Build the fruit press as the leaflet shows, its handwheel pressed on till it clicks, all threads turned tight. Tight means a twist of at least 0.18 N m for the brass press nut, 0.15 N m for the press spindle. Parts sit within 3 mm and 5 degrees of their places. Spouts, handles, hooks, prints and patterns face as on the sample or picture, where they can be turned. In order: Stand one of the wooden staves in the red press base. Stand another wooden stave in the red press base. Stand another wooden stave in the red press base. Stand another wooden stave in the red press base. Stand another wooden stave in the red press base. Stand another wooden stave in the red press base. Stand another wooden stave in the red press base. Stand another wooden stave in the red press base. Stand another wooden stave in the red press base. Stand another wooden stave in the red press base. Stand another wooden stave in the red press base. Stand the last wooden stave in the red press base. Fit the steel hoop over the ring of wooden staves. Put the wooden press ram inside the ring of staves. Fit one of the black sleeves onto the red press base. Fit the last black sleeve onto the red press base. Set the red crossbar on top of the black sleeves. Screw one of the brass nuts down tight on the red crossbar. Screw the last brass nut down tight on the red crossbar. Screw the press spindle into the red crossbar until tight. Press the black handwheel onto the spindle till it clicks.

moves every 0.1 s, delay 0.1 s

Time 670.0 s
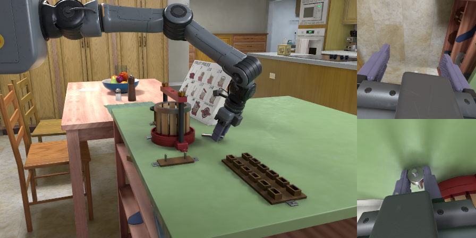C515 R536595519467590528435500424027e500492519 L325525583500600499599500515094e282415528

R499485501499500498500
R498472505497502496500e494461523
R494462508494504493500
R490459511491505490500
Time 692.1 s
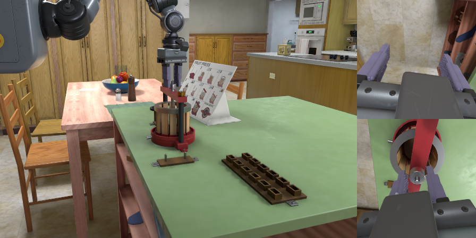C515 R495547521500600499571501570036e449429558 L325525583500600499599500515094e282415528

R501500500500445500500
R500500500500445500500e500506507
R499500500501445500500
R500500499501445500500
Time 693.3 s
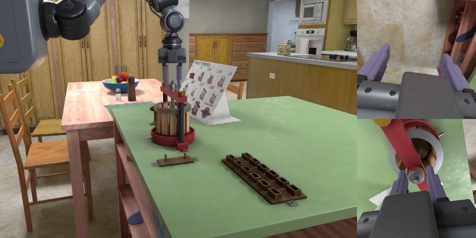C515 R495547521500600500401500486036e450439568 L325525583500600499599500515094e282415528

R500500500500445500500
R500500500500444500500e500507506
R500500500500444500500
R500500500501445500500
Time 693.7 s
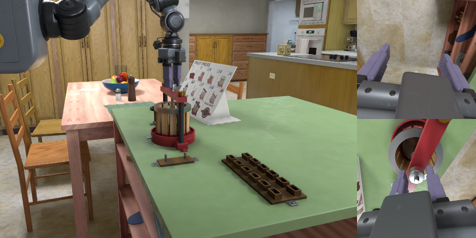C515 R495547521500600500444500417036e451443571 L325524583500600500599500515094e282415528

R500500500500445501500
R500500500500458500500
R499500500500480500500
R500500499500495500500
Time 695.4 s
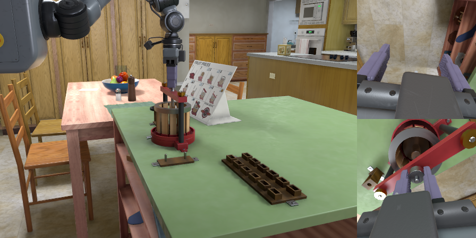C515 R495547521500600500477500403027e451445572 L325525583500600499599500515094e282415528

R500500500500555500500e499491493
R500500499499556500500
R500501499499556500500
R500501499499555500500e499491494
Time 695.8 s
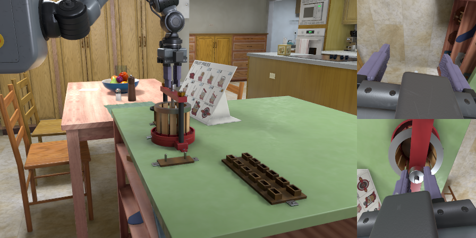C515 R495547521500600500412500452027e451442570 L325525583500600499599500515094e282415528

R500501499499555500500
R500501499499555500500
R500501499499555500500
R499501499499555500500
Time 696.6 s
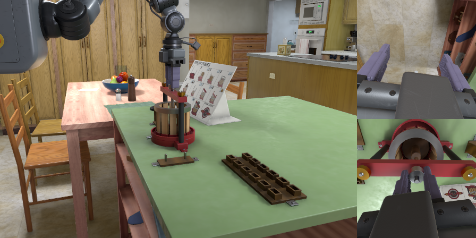C515 R495547521500600500461500592027e450435563 L326525583500600499599500515094e282415528

R499501500499555500500
R499501500499555500500e498492492
R499501500499555500500
R499501500499555500500
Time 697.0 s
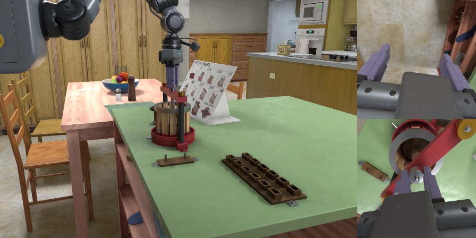C515 R495547521500600500542499591027e450431560 L326525583500600499599500515094e282415528

R499501500499555500500
R499501500499556501500e500492491
R499501500500556501500
R499501501500555500500
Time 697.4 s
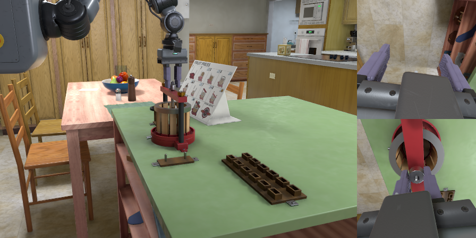C515 R495547520500600500596500529027e449428557 L326524583500600499599500515094e282415528

R499501501500555500500
R500501501500555500500e501493489
R500501501500555500500
R500501501500555500500
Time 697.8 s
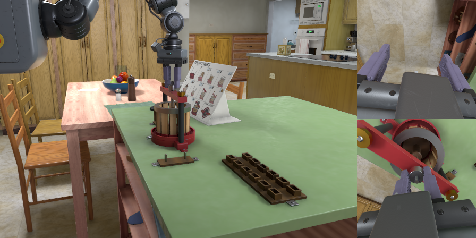C515 R495548521500600500586500449027e449425553 L326525583500600499599500515094e282415528

R500501500500543500500
R500501500500521500500
hold
hold
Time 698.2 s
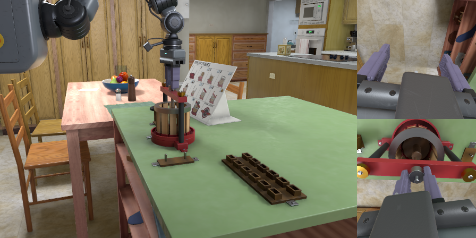C515 R495548521500600500551500414027e449423550 L325525583500600499599500515094e282415528

R500501500500499500510
R500501500500499500509
hold
hold
R501500500500496500500
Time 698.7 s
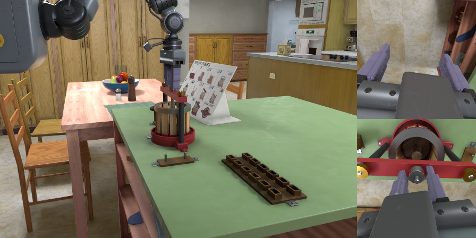C515 R495548521500600500551500414037e450423550 L325525583500600499599500515094e282415528

R501499500500477500500
R500499500500456500500e499504506
R500500500500446500500
R500500500501445500500
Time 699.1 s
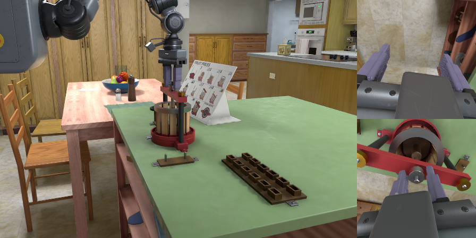C515 R495548521500600500577500436036e449424551 L325525583500600499599500515094e282415528

R500500500501445500500
R500500500500445500500e500506508
R500500500500445500500
R500500500500445500500
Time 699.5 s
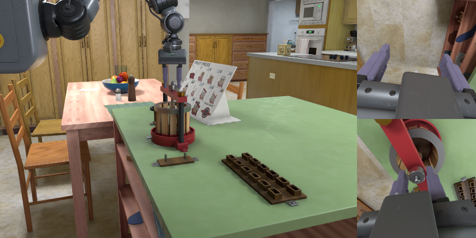C515 R495548521500600500599500514036e450427556 L325525583500600499599500515094e282415528

R500500500500445500500
R500500500500445500500
R500500500501445500500e501506506
R500500500501445501500
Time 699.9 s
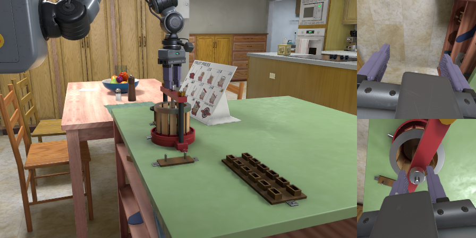C515 R495548521500600499556500583036e449431560 L325525583500600499599500515094e282415528

R500500500500444501500
R500500500500444500500e500506507
R500500500501445500500
R500500500500445500500
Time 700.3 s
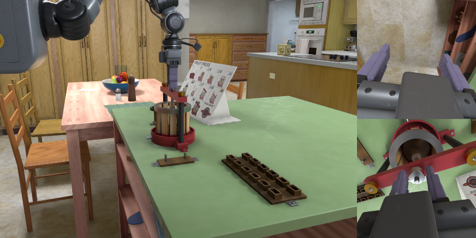C515 R495548521500600500475500597036e450434563 L325524583500600499599500515094e282415528

R500500500500445500500
R500500500500445500500
R501500500501445500500e502506504
R500500500501445501500
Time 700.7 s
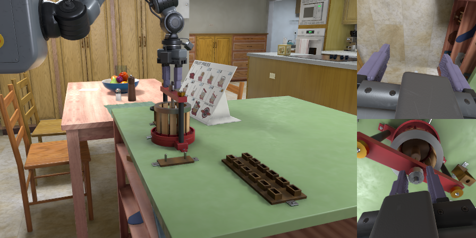C515 R495548521500600499412501547036e450438567 L325525583500600499599500515094e282415528

R500500500500445501500
R500500500500445500500
R500500500501445500500e501505505
R499500500500445501500
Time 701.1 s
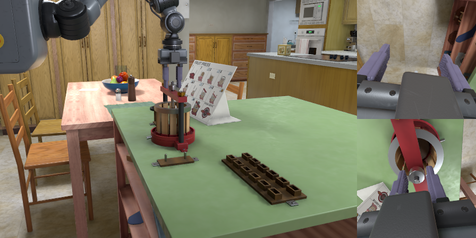C515 R495548521500600500406500466036e451442569 L325525583500600499599500515094e282415528

R500500500500445500500
R500500500501444500500
R500500499500444501500e502506503
R500500500500449500500
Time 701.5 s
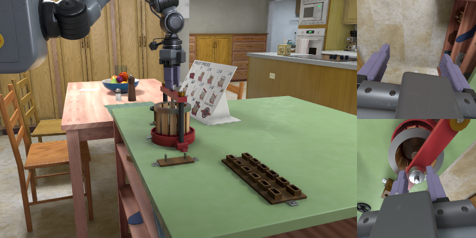C515 R495548521500600500462500407036e451445572 L325525583500600499599500515094e282415528

R500500501500468500500
R500500500
hold
R500500500500500500492
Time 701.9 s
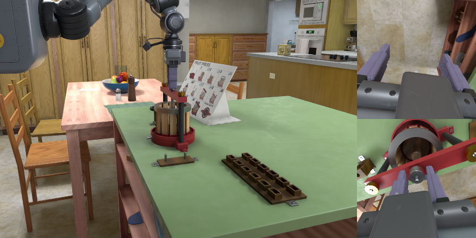C515 R495548521500600500511500401036e451447573 L325525583500600499599500515094e282415528

hold
hold
hold
hold
R500500500500500500492
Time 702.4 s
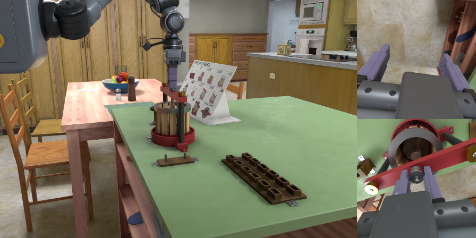C515 R495548521500600499511499401028e451447573 L325525583500600499599500515094e282415528

hold
hold
R500500500500504500500
R500500500500524500500
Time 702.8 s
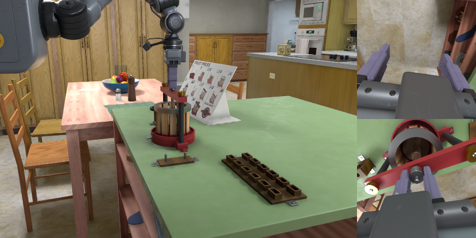C515 R495548521500600499510499401027e451447573 L325525583500600499599500515094e282415528

R500500500500544500500
R500500500500553500500
R500500500500555500500e499490493
R500500500500555500500
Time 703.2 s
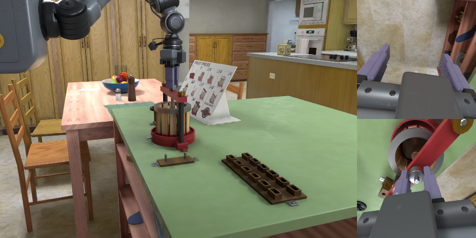C515 R495548521500600500448500414027e452445572 L325525583500600499599500515094e282415528

R500500500499555499500
R500500500499555499500
R500500499500555500500e500490493
R500500499500556500500
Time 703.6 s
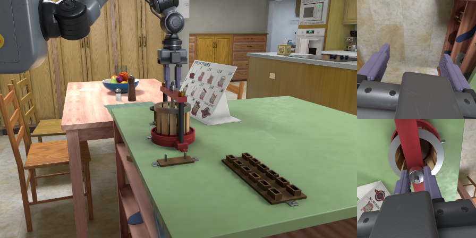C515 R495548521500600500402500481027e451441569 L325524583500600500599500515094e282415528

R500500499500556500500
R500500499499555500500
R499500499499555500500e498491493
R499500500499556500500
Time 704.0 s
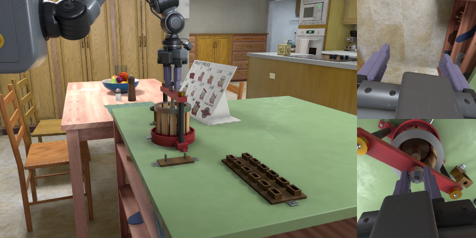C515 R495548521500600500420500560027e451438566 L325525583500600499599500515094e282415528

R499500500499556500500
R499500499499555499500
R499500500499555499500e497491492
R499500500499555500500
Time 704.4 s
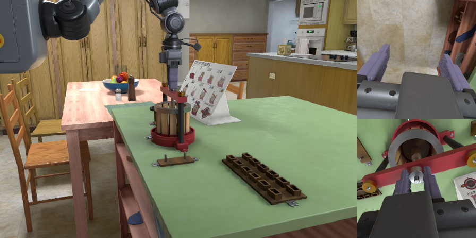C515 R495548521500600500491500600027e451434563 L326525583500600499599500515094e282415528

R499500500499555500500
R499500500499555500500
R499500500500555500500
R499501500500555500500e500492490
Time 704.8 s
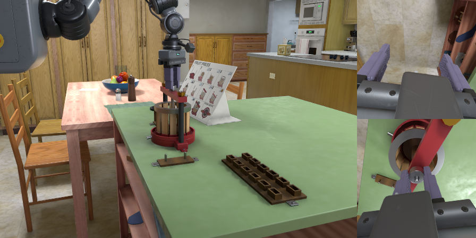C515 R495548521501600500568500573027e450431560 L326525583500600499599500515094e282415528

R499501500500556501500
R499501500500555500500
R500501500500555500500
R500501500500555500500e500492489
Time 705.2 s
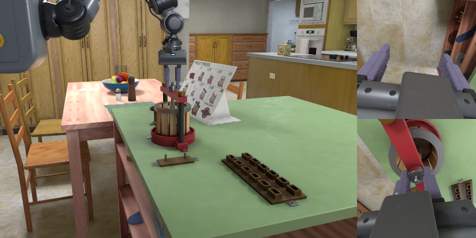C515 R495548521500600500600500499027e450428556 L326525583500600499599500515094e282415528

R500501500500555500500
R500501500500555500500
R500501500500552500500
R500501500500533500500
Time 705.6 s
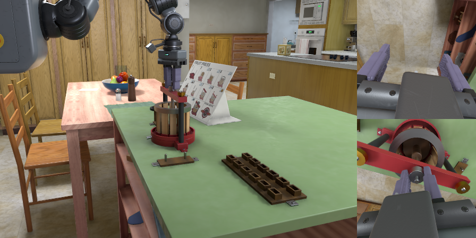C515 R495548521500600500567500426027e450425551 L325525583500600499599500515094e282415528

hold
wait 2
R500500500500500500510
R500500500500500500509
hold
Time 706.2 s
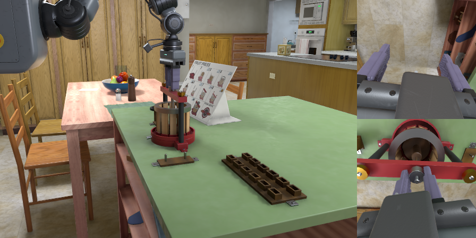C515 R495548521500600500551500414027e450424550 L326525583500600499599500515094e282415528

hold
R500500500500487500500e500500500
R500500500500465500500
R500500500500450500500
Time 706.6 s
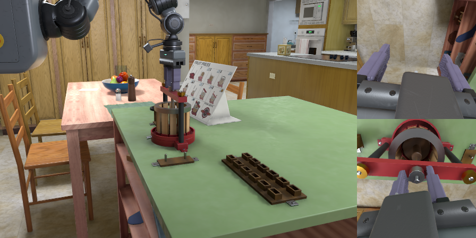C515 R495548521500600500557500418036e450424550 L325525583500600499599500515094e282415528

R500500500500445500500
R500500500500445500500e501506508
R500500500500445500500
R500500500500445500500
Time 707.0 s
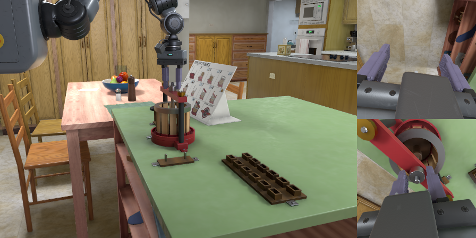C515 R495548521500600500599500483036e450427554 L325524583500600499599500515094e282415528

R500501500500445501500
R500500500500445501500e501507507
R500500500500444500500
R500500500501444500500
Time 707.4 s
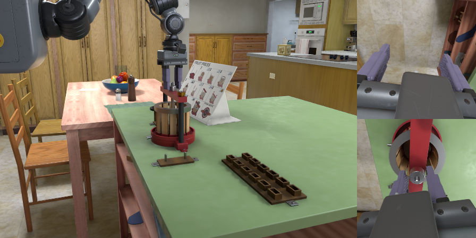C515 R495549521500600499579501562036e450430558 L325525583500600499599500515094e282415528

R500500500501445500500
R501500500500445500500e500506506
R500500500500445500500
R500500500500445500500
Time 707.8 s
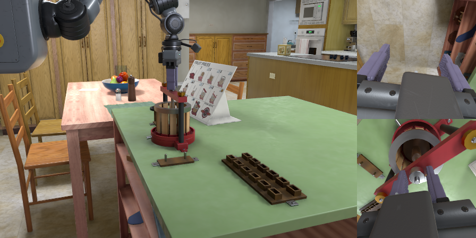C515 R495549521500600500507500600036e450433562 L325525583500600499599500515094e282415528

R500500500500445500500
R500500500501445501500
R500500500501445501500e502506504
R500500500500445500500
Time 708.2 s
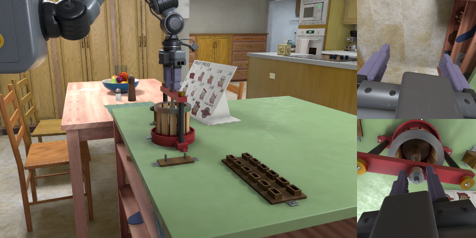C515 R495549521500600500430500572036e451437566 L325525583500600499599500515094e282415528

R500500500500445500500
R500500500500445500500
R500500499500445500500e502506504
R499500500501445501500
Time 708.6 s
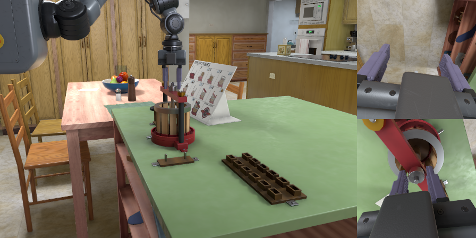C515 R495548521501600499400501497036e451441569 L325525583500600499599500515094e282415528

R500500500501445501500
R500500500500444500500
R500500500500444500500
R500500500500445501500e501506504
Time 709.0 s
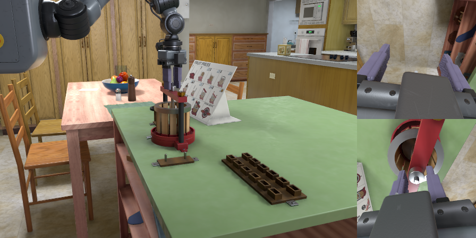C515 R495548521500600500436500424036e452444571 L326525583500600499599500515094e282415528

R500500500500445500500
R500501500501457500500
R500501500500480500500
R500500500500495500500
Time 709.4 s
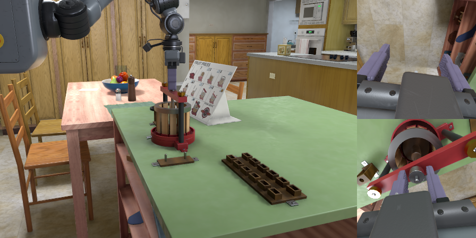C515 R495549521500600500506500400036e452447573 L325525583500600499599500515094e282415528

hold
R500500500500500501492
hold
hold
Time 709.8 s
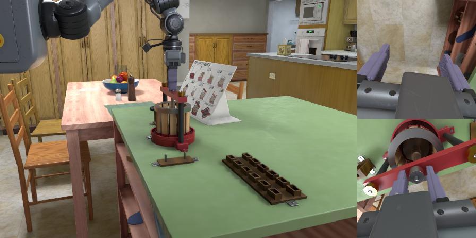C515 R495549521500600500511500401036e452447573 L325525583500600499599500515094e282415528

hold
hold
R500500500500500500492
hold
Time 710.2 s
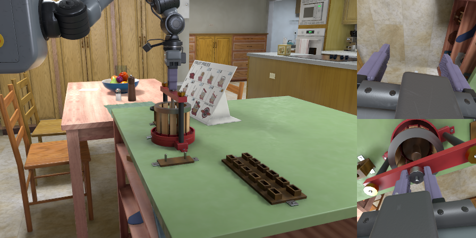C515 R495549521500600500511500401028e452447573 L325525583500600499599500515094e282415528

hold
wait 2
R500500500500522499500
R500500500500544499500
R500500500500552500500e498490495
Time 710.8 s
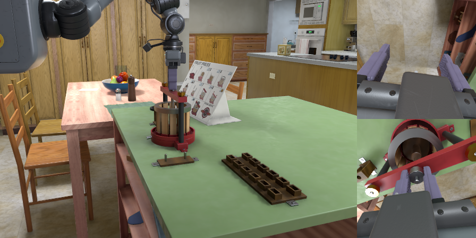C515 R495549521500600500498500400027e452447573 L325525583500600499599500515094e282415528

R500500500499552500500
R500499500499552500500
R500499500499552500500
R500499500499552500500e498491494
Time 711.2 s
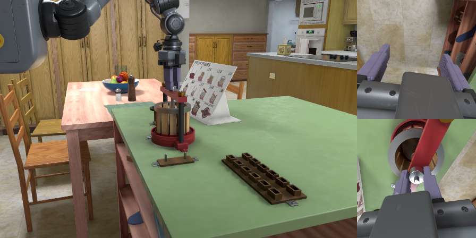C515 R495549521500600500428500431027e452443570 L325525583500600499599500515094e282415528

R500499499499552500500
R500499499500552500500
R500499499499552500500
R500499500499552500500
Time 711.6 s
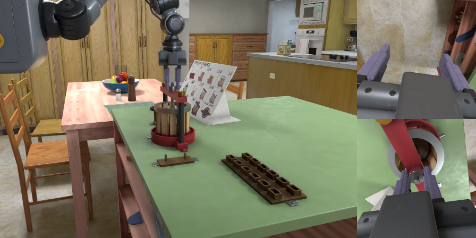C515 R495549521500600500400500502027e452440568 L325524583500600500599500515094e282415528

R499499500499552500500e497490493
R499499500499552500500
R499498499500553500500
R499498499499553499500
